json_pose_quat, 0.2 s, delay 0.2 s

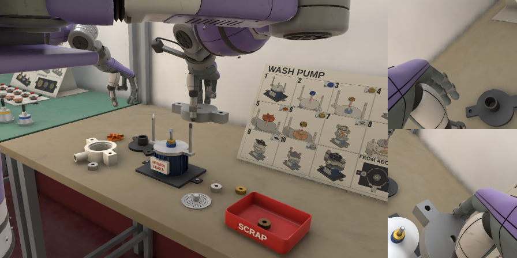R 490 -69 184, 1 0 -100, 93 36 1, 79, tips 15 0 125, 23 95 127, 6 93 125, -10 42 56. L 523 236 143, 0 0 -100, -98 19 0, 35, tips 15 -22 125, 24 -72 125, 6 -72 125, -10 -40 66. Base. Camera -167 -525 416, 77 55 -33, 59 -81 3
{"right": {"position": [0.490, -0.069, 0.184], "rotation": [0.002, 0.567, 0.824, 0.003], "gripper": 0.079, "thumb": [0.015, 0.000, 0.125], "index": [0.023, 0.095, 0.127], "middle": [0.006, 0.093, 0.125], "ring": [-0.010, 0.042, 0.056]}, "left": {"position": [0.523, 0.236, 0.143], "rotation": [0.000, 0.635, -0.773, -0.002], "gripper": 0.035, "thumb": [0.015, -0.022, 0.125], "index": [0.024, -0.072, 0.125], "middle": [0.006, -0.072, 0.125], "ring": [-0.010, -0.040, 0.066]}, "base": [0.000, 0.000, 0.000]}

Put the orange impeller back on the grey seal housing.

{"right": {"position": [0.470, -0.001, 0.178], "rotation": [0.001, 0.572, 0.821, 0.002], "gripper": 0.063, "thumb": [0.016, 0.023, 0.126], "index": [0.023, 0.089, 0.128], "middle": [0.006, 0.076, 0.123]}, "left": {"position": [0.537, 0.298, 0.072], "rotation": [-0.002, 0.655, -0.756, -0.004], "middle": [0.006, -0.072, 0.126]}}
